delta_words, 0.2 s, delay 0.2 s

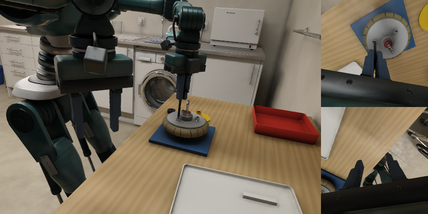R -97 189 349, 0 100 0, -87 -1 -49, 49. L 77 219 625, -1 100 0, 87 1 49, 5. Base. Camera 371, 2 38 92, 100 -6 0

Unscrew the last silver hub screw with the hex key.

L left 4 up 1 tipnear 1 cw 54 close 5 B500500500
